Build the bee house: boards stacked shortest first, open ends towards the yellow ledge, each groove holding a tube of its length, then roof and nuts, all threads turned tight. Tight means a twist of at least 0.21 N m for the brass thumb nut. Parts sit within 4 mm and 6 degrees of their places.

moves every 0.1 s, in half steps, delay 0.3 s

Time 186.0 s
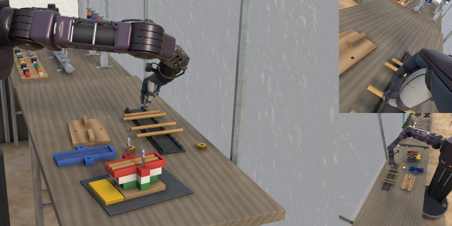C521 R486638653472595488461500592008t513524604i513555605m505536563r492534556l482533550e490574583

R502530607499504503500
R500542595499502503500e464540616
R499548569
R500546538500502500500
R501536511
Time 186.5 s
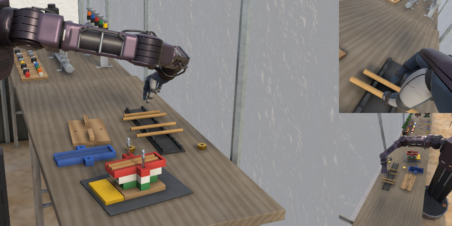C521 R487645681468594487464500593008t513524604i513555605m505536563r492534556l482533550e485586611

hold
hold
R497498499
hold
hold
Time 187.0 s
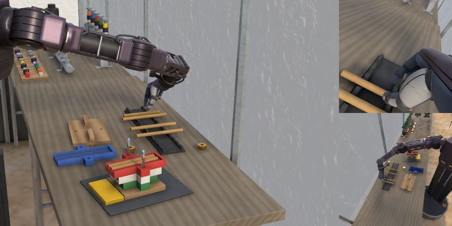C521 R487654688467593487465500593008t513524604i513555605m505536563r492534556l482533550e481590620

hold
R498498496
R497498495
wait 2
R497498499
hold
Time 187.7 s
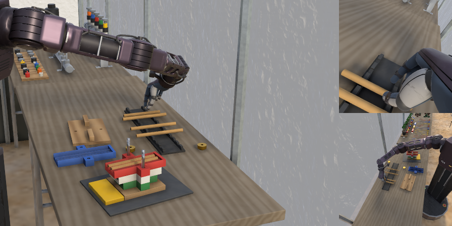C521 R487654688467594487464500593008t513524604i513555605m505536563r492534556l482533550e481590619

R497500499
R497510499
R496522500
R496530500
R497528499
R497518499
hold
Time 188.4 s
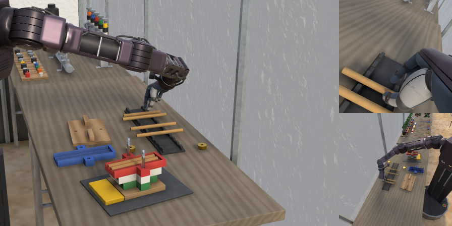C521 R487657688467594487464500593008t513524604i513555605m505536563r492534556l482533550e479592620

hold
Rt500504500i500497500
hold
Ri500497500
Rt500503500i500496500
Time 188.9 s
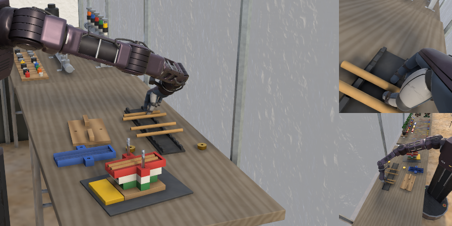C521 R487660688467594487464500593008t513525604i513554605m505536563r492534556l482533550e478594622

Rt499503500
Rt499498500i500496500
Rt500501500i500498500
Rt501506498i501495498m500500499r500500499l500500499
Rt501512496i501492496m500500497r500500497l501500498
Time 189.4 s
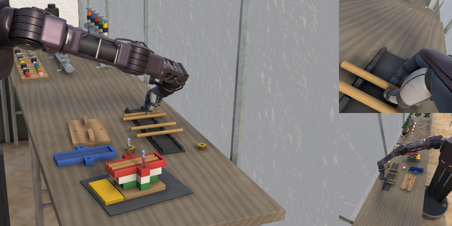C521 R487660688467594487464500593003t513528604i513550605m505536563r492534556l482533550e478594622

Rt501512496i501490496
Ri502491497m500500497l501500498
Rm500500497r500500498l501500498
Rr500500498
Rm500500497r500500498l500500498
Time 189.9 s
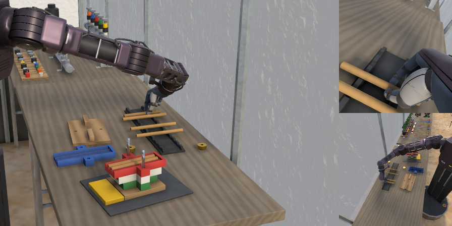C521 R487660688467594487464500593001t513529604i513549605m505537560r492534553l483533548e478594622

R497496499
R497482499m500500497r500500498l500500498
R497466499
R499440498
R497418499t502510497m500501498r500501498l500501499
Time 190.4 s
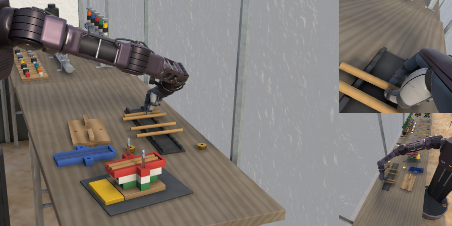C521 R487659688467594487464500593001t513529604i514549605m506537556r492533551l482533546e479593621

R497400499
R496396497e524446471
R496398497e519450480
R497408499e513458485
R498430501r500501499l500501499
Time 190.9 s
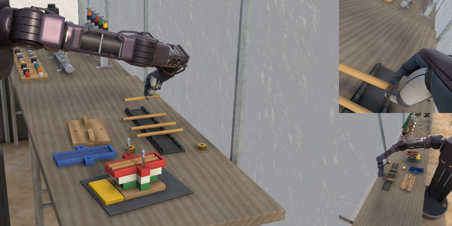C521 R487640688468594487465500594001t513530604i514549605m506538553r492534548l482534544e485583614

R497452499
R497474499
hold
hold
Rt502510497r499501499
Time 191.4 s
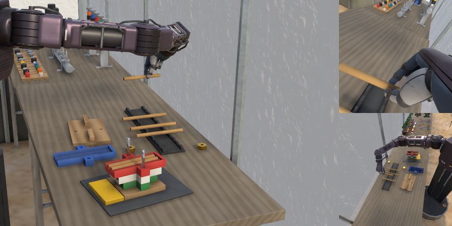C521 R487625688467594487464500593001t513530604i514549605m506538553r492535547l482535543e487576612

hold
hold
hold
B491500497
B476501491
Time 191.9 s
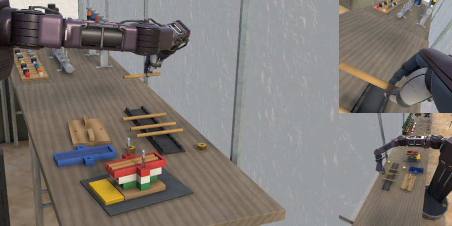C521 R487624688467594487464500593001t514530604i514549605m506538553r491536547l482535543e487576612

B460502485
B450503480
R494494492502500499500 B445503479
B447503480
B457502484
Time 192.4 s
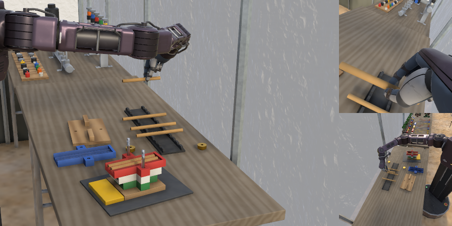C521 R486624670467594489468500595001t514530604i514549605m506538553r491536547l482535543e483576593

B472502489
B488501495
hold
hold
Rt503510497
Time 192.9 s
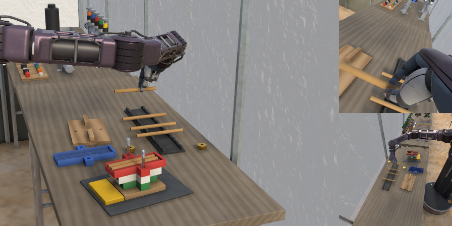C521 R484624644466594491473500596001t514530604i514549605m506538553r491536547l482535543e477577570

hold
hold
hold
hold
hold
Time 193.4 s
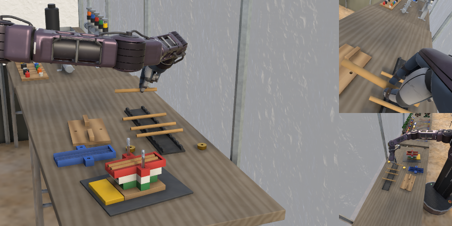C521 R484624646466594491473500596001t515530604i514549605m506538553r491536547l482535543e477576570

hold
hold
R498498481499498498500
R500498458501496497500t500510497
R502498424502492495500
R502498402502490495500
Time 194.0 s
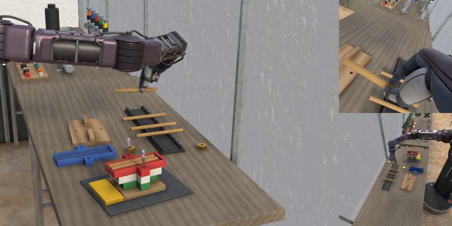C521 R484624646466594490473500596001t515530604i514549605m506538553r491536547l482535543e477576569

R504498386501488493500
R504498381501488493500
R505498378504486494500
R503498379502486495500
R505498378502486495500
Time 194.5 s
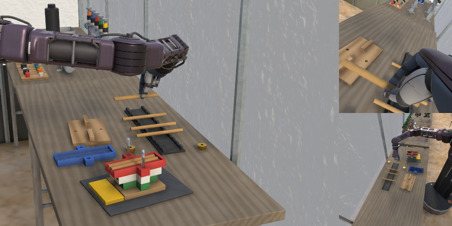C521 R486624625472595489466500594001t515530604i514549605m506538553r491536547l482535543e479573548

R505498378501488493500
R505500378501488493500
R505500378501488493500e466470423
R506500380502486495500e461478428
R505498383504486494500
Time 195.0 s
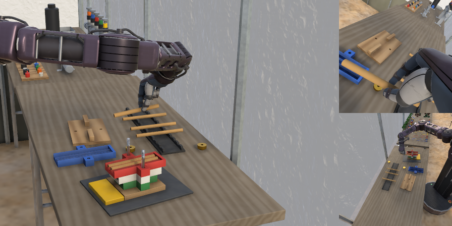C521 R487624595479597489456500590001t515530604i514549605m506538553r491536547l482535543e473564525

R504500381504486494500
R504508386502488495500
R503536417500492496500
R503564454501496497500
R501570484499498498500
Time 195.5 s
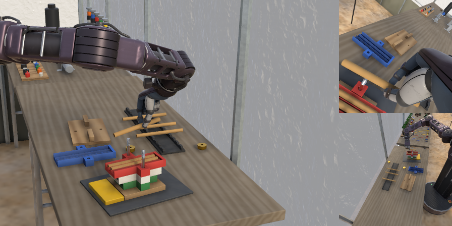C521 R489625566485598490446500584001t515530604i514549605m506538553r491536547l482535543e463559509

R501554497
R499528503
R497510504
hold
hold
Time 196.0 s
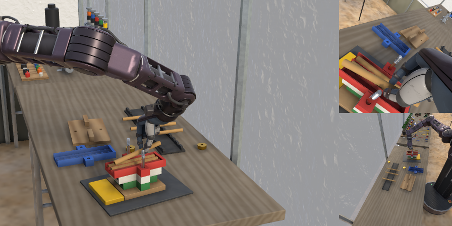C521 R490637557487599490444501583001t515530604i514549605m506538553r491536547l482535543e464561510

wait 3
R499500503
hold
hold
R497498504
hold
hold
R499510503499502503500
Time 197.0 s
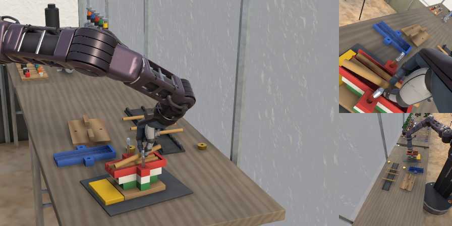C521 R490638557487599490444501583001t515530604i514549605m506538553r491536547l482535543e465561510

R499520503500504504500
R499526503t500511496
R499524503t500508497i500493498
R498514501498500501500t500503499i500498499
Rt500499500i500501500
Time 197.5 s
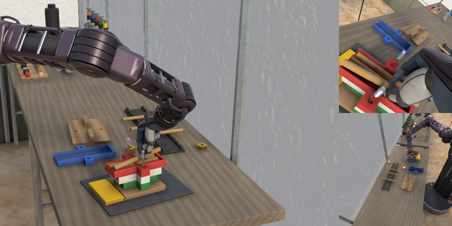C521 R490641557485598490446500584001t514530604i514549605m506538553r491536547l482535543e466563512

Rt501496500i501503500
Rt500495500i500504500
Ri500503500
Rt499497500m500499504r500499503l500500502
Ri499501500m500500505l500499503
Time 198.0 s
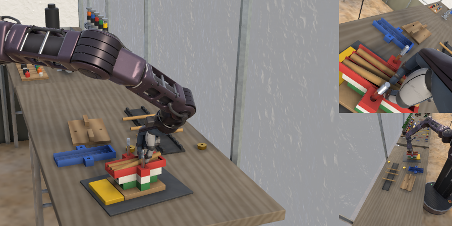C521 R490643557485598490446500584006t514527604i514552605m506538553r491536547l482535543e467563513

Rt499499500i499501500m500500505r500499506l500498505
Ri499501500m500500505r500500504
Rr500500502l500500502
Rm500499503r500500502l501500501
Rm500500502l501500501
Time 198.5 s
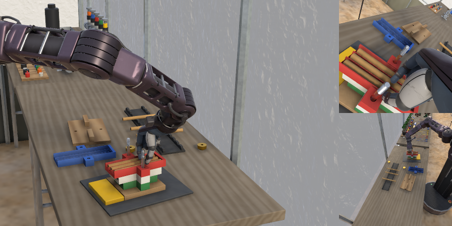C521 R490643557485598490446500584010t513524604i513555605m506537559r491534552l481533548e467563513

Rl501500502
R497490504r500500502
R497472504l500500501
R495444504
R493418508502502499500r500499500
R476420529501502497500t500487500i500513500
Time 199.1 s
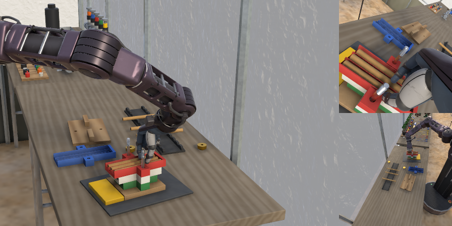C521 R490641557485598490446500584010t513524604i513555605m506537562r491534555l482533550e466563512

R450450559502504495500t500475500i500525500
R430480586504506494500t500475500i500525500
R423494596506508493500
R423502598506508493500
R423506596506508493500
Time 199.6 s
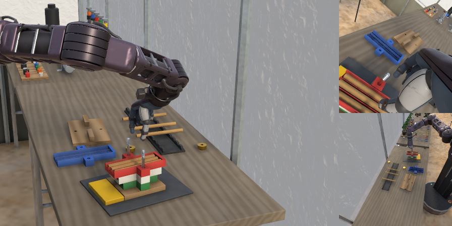C521 R482627567488599491448501585041t513503605i513577606m506537562r491533555l482533550e462558507

R423518596506508493500
R424530593507510492500
R429548589506510490500
R434564580505508491500
R442578569506506493500
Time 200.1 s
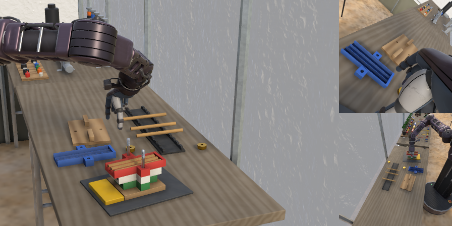C521 R464630590494600496454501589051t513496604i513583605m506537562r491533555l482533550e467558514

R453586555506506495500
R467580538505506496500
R481564520
R493540508
R498520501
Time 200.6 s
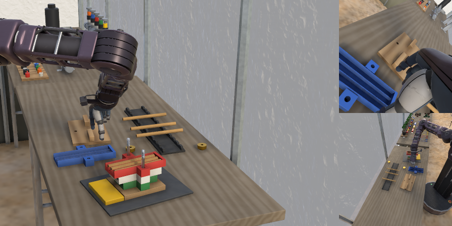C521 R452648605499600500459500591051t513496604i513583605m506537562r491533555l482533550e475569530

R497506499
hold
hold
hold
Rt499499500i501501500m499500504
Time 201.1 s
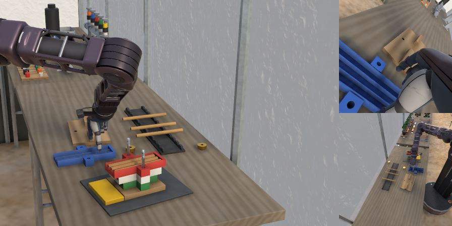C521 R451654606500600500460500591051t513496604i513583605m506537562r491533555l482533550e476572533

Rt499497500i503503500m499503519
Rt500495499i505505499m499522536
Rt500495499i506505499m500544537
Rt500496499m499547523
Rm502531507
Rm501515500
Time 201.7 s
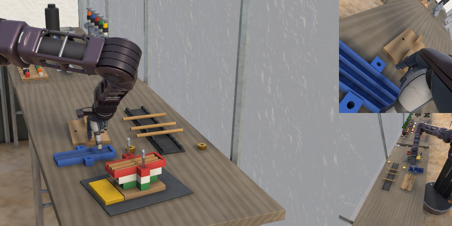C521 R451654606500600500460500591066t513492604i518586605m504556598r491533555l482533550e476572533

hold
hold
hold
R498510501t500507501i500495501m500495500
R498522501t500510501
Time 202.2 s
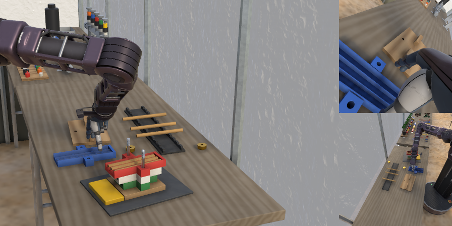C521 R451654606500600500460500591080t512489603i520589604m505589605r491533555l482533550e476572533

R498532501i500494500m500495500
R498534501t500506500i500495500m500495500
R498532501t500506500i500495500m500495500
R497526499t500507500i500494500m500495500
R498514501t500507500i500495500m500495500
Rt500507500i500495500m500495500
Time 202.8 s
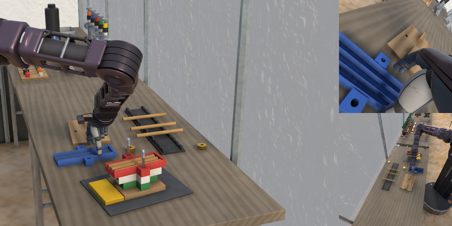C521 R451660606500600500460500591068t512500604i520581605m505582605r491533555l482533550e476575536

Rt500506500i500495500m500495500
Rt500501500i500499500m500495500
Rt500505500i500497500m500498500
Rt501518498i500492500m500493499r500501498l501500498
Rt502529495i499486500m500488498r500500497
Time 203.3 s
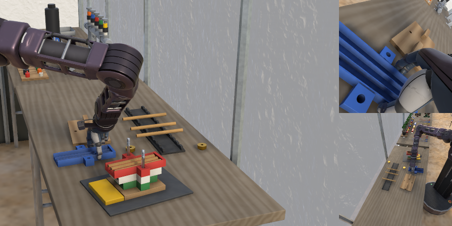C521 R451663606500600500460500591055t512507604i520574605m505575605r491533555l482533550e477576537

Rt502532493i499484499m500485497
Ri499482499m500484497r500500498l501500498
R498498501t503531493r500500498
R497482499r500500498l500500498
R497460499r500500498l500500498
R497428499
R501404497t503532492r500500498l500500498
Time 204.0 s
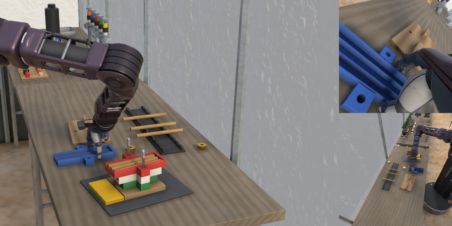C521 R451662606500600500460500592052t512509604i520574605m506574605r492534552l483533547e476576536

R506388493500498500500
R512384483500496500500
R528392469500494500500e469450435
R544406453498494501500r500501499l500501499e462456429
R558434435499494503500e457468427
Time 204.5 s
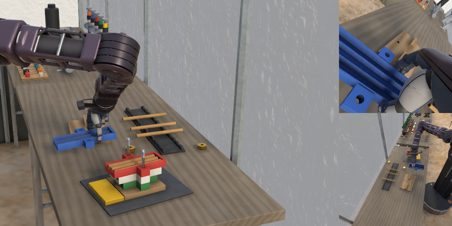C521 R453642605500600500459500591052t512509604i520574605m506574605r492533549l482533544e474564526

R570460423501494502500
R578482417500494500500
R582492415500494500500
R582498415498494501500r500501499l500501499
R581500413498494501500
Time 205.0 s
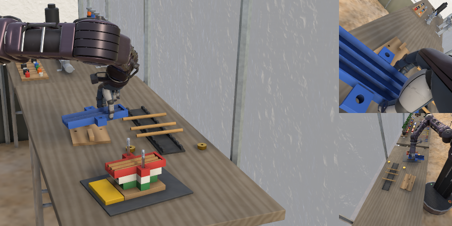C521 R466625590500600501455499589052t512509604i520574605m506574605r492534548l482534543e464556510

R578502417499494498500
R571504425499494498500
R552514447
R530522470
R511518490
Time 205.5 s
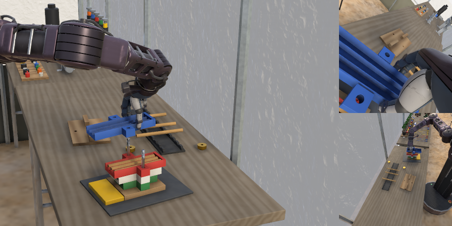C521 R485624569500600501450499587052t512509604i520574605m506574605r492535547l481535542e459558504

R502508499
hold
hold
Rt504532492r499501500
hold
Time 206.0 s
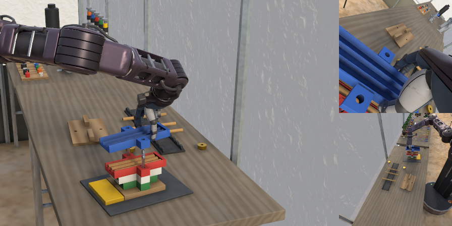C521 R491628563500600500449500586052t512509604i520574605m506574605r492535547l481535542e460559504

R498502501498500501500
R498502501497502504500
R501504502497502504500
R501504502497502504500
hold
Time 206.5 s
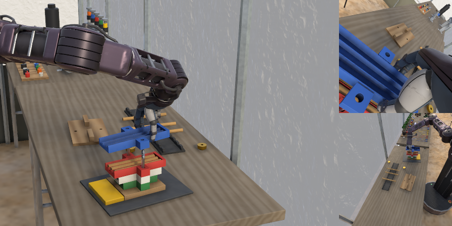C521 R491628563499600499450500586052t513509604i520574605m506574605r491536547l481535542e460559505

R498502501497502504500
R499502503497502504500
R499506503
R501508502498500501500
R500510500498500501500
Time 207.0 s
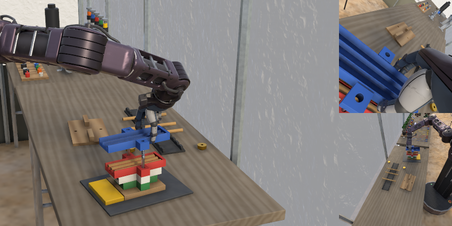C521 R491629563496600498451500587052t513509604i520574605m506574605r491536547l481535542e461560506

R498510501
R497510504
R497510504
R498510501
R498512501
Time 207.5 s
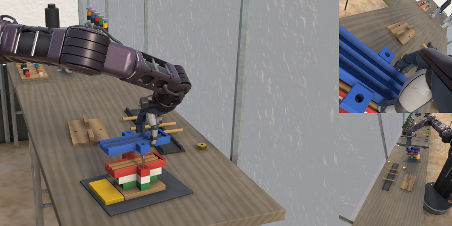C521 R492632563495600497451501587052t513509604i520574605m506574605r491536547l481535542e462560507

R498512501
R498512501
R498510501
R498512501
R497512504
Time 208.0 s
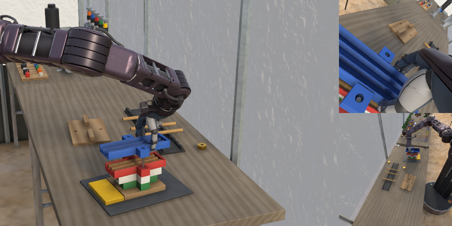C521 R492635563495600497451501587052t513509604i520574605m506574605r491536547l481535542e463561508

R497510504
R496510502
R498498501
hold
hold
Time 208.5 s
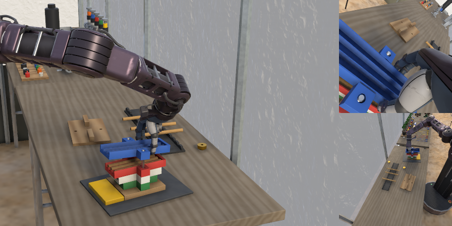C521 R492637563495600497451501587052t513509604i520574605m506574605r491536547l481535542e463562508

hold
hold
hold
R497494504
R496488502
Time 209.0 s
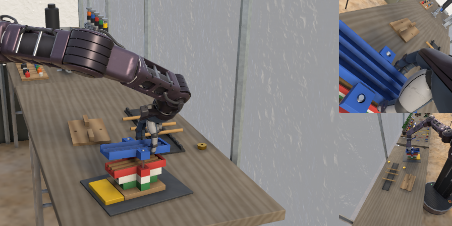C521 R492637563495600496451501587052t513509604i520574605m506574605r491536547l481535542e463562508

hold
R498494501
hold
hold
R499500503
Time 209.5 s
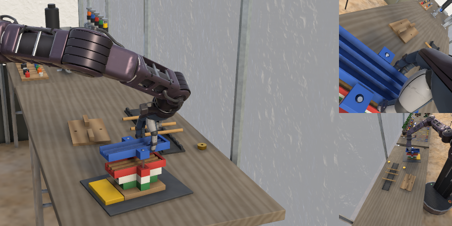C521 R492635563495600497451501587052t513509604i520574605m506574605r491536547l481535542e463561508

R499504503501500502500
R499506503
R499508503
R498510501
R498512501
R499498503
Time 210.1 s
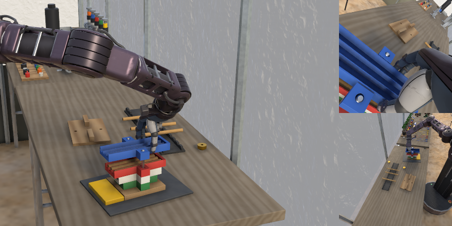C521 R492636563494600497451500587052t513509604i520574605m506574605r491536547l481535542e463562508

R498498501
hold
R498500501
hold
hold
